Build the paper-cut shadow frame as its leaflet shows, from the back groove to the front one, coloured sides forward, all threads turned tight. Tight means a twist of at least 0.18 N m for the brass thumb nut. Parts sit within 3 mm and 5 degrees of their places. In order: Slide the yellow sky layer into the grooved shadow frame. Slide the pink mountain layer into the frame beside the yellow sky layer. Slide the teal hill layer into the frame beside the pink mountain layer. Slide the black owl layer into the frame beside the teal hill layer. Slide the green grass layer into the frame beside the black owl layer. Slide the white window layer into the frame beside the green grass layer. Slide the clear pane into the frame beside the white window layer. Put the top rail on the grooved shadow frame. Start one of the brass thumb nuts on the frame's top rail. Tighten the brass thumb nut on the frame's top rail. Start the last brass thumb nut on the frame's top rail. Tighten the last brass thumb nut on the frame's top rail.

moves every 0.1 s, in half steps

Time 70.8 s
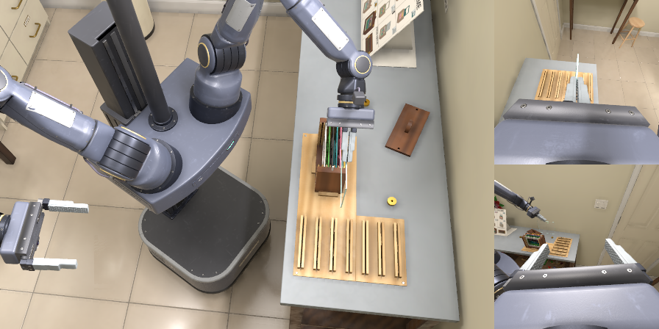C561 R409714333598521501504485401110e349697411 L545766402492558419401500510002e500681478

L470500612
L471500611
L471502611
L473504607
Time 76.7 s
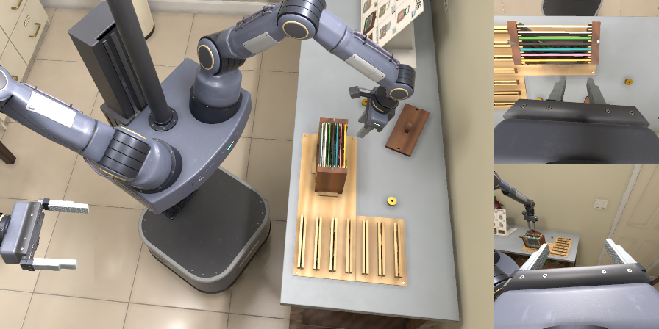C561 R409714333598521501504485401110e349697411 L565800445473596507526500597040e519699457

L544524510503574507500
L541524511508572513500e533552472
L541526511513572516500e530560462
L541526511519570518500
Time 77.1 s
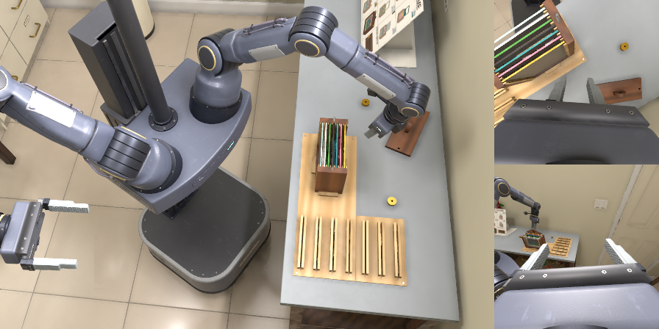C561 R410714333598521501504485401110e349697411 L575806447475593527572500569040e526710452

L539524514523568516500
L542524513527568513500
L543524512529568510500
L545524511532568507500
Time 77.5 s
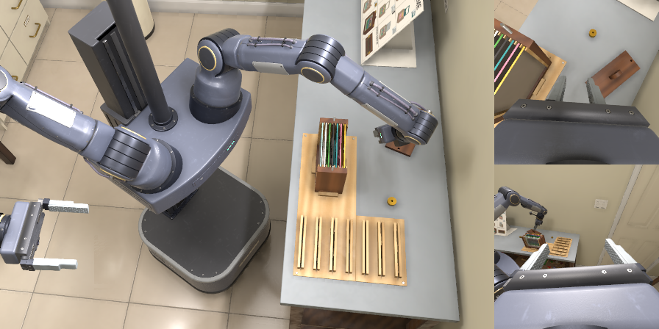C561 R410714333598521501504485401110e349697411 L583810449483584551595500532040e530723443

L548522511529568503500
L552522509530568498500
L552522509529566496500
L553528514529562493500
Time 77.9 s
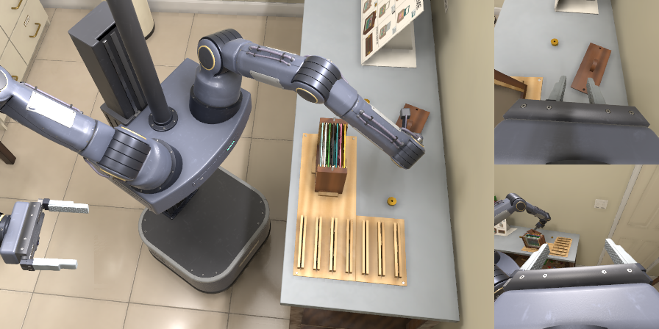C561 R409714333598521501504485401110e349697411 L593815451512570570599500483040e527730434

L549532521523554491500
L537532527514534493500
L524524528505514496500
L513514521499504497500
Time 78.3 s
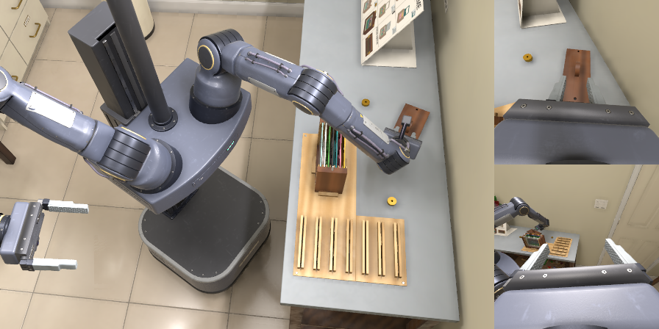C561 R409714333598521501504485401110e349697411 L602822455537559572588501453040e526735431

L503504509
hold
hold
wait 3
L507512514
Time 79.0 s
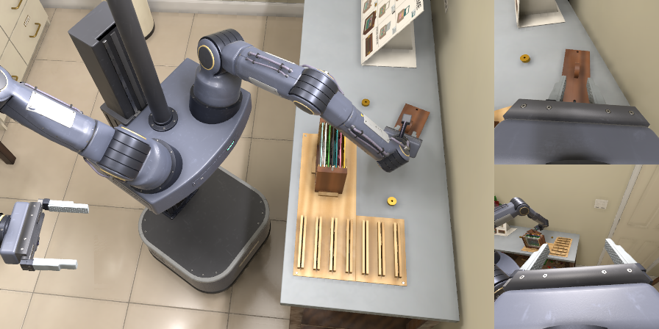C561 R409714333598521501504485401110e349697411 L603823457539559571588500452040e526735431

L516524530
L521534543
L523534544
L522536546
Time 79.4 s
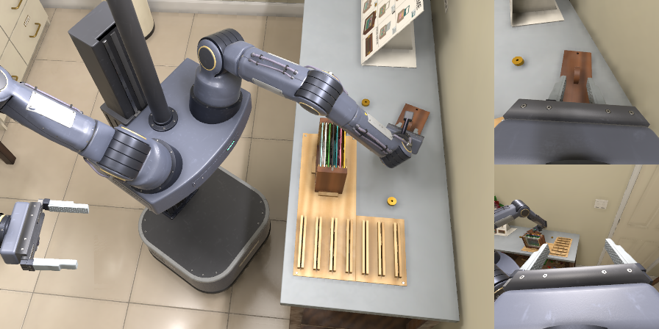C561 R410714333598521501504485401110e349697411 L607828463538559571588500453040e530740434

L523534542
L516526533
L510518524
L505508513500500500500
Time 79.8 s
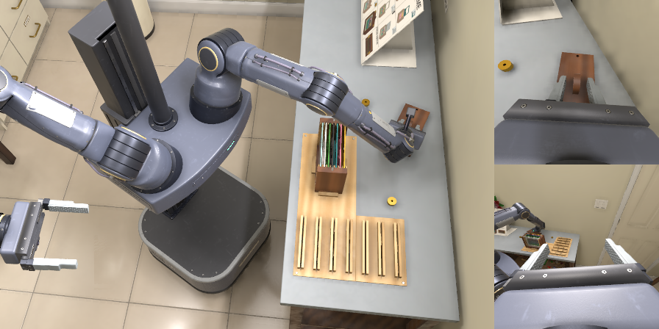C561 R410714333598521501504485401110e349697411 L611835471538559571588500452040e534745437

hold
L499498502
L499498502500500500460
hold
hold
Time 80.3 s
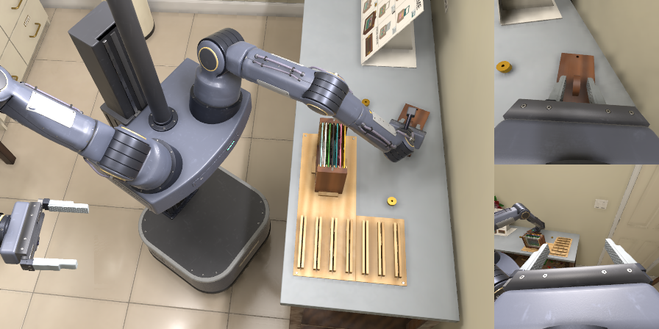C561 R409714333598521501504485401110e349697411 L612835471538559571588500452040e534746437

hold
hold
hold
hold
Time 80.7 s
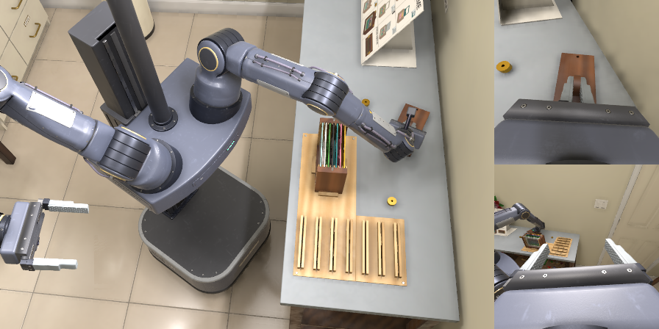C561 R410714333598521501504485401110e349697411 L612835471538559571588500452012e534746437

hold
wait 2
L498470503499498502500
L493440503496494502500e493454503
L483416500488474504500
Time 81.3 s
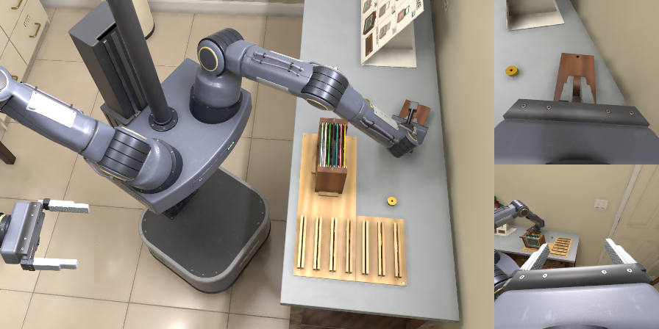C561 R410714333598521501504485401110e349697411 L611828471535561571590500456012e533741438

L468414498481454507500
L461428498476442508500
L456442494472434505500
L456450494469430503500
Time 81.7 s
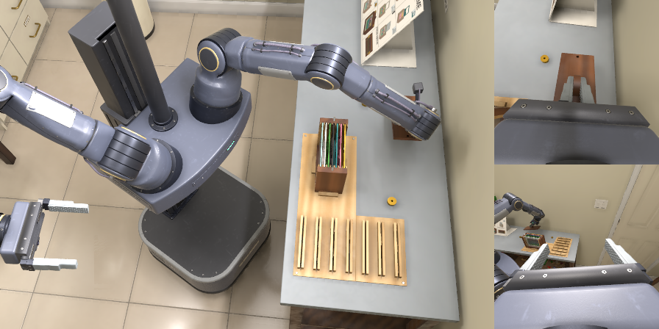C561 R409714333598521501504485401110e349697411 L604815470507572569600500490012e535731446

L456450490468430498500
L458452491468432493500
L460450488470432492500
L462448489472430488500
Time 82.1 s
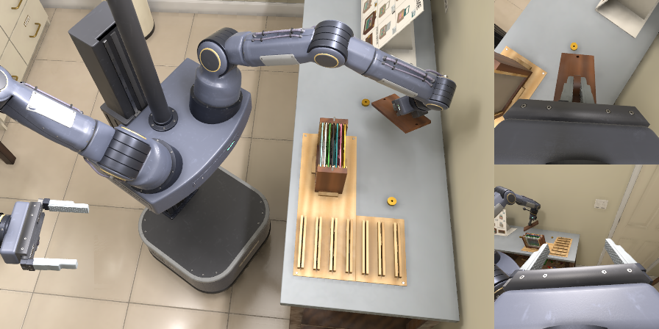C561 R410714333598521501504485401110e349697411 L594803467479588543590500544012e537722456

L465450488474432485500
L465450488476430482500
L467450488479432481500
L469444489485430480500
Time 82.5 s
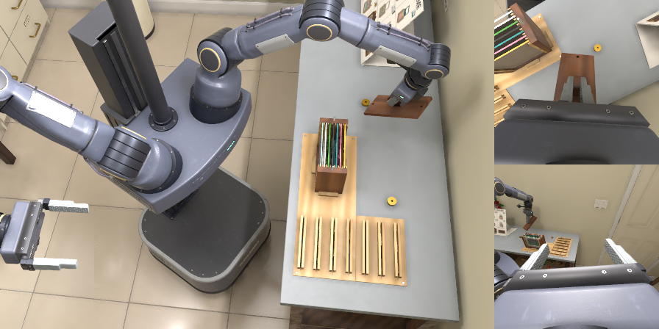C561 R410714333598521501504484401110e349697411 L587793465477596516557500582012e531708465

L468444490491430484500
L463442490496428495500e460454509
L461442493499428504500
L462444492502428516500
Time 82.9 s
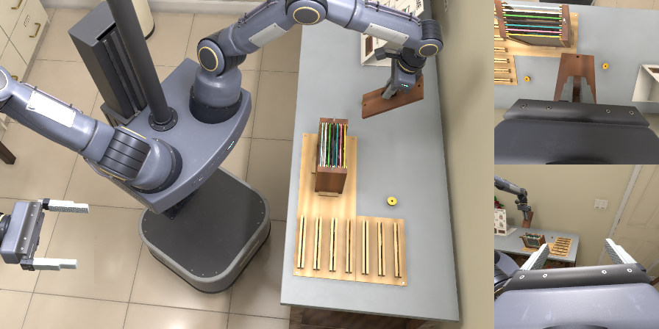C561 R410714333598521501504485401110e349697411 L580781462474597502508500600012e523698468

L461448493500428524500
L462458492495430528500
L463470490492434530500
L462488489487432530500
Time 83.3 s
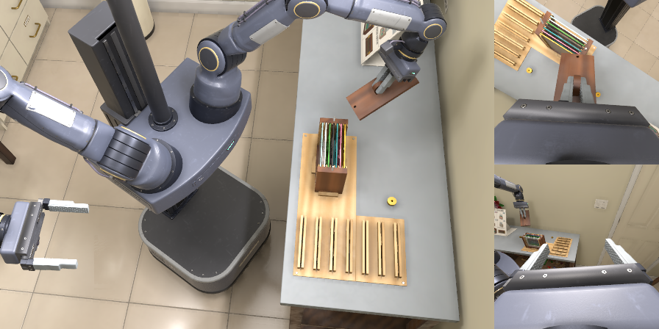C561 R410714333598521501504485401110e349697411 L573774460460590484464500593012e522697472

L465504488484432528500
L466520487482432524500
L470532484480432523500
L471540485477432520500e492492526
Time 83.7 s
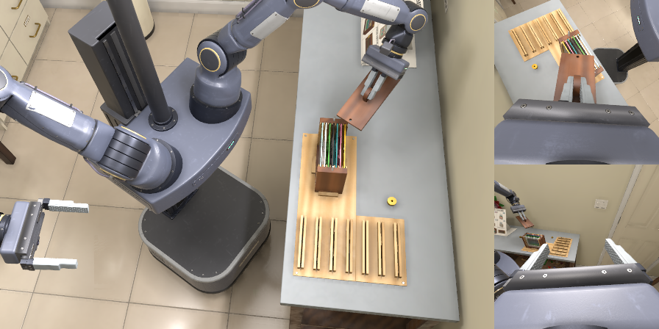C561 R410714333598521501504484401110e349697411 L566779457461577449420500560012e521695478

L473544487474434517500e491492528
L476542489473438511500e492490530
L480536491476444508500e494492530
L486526493482456505500
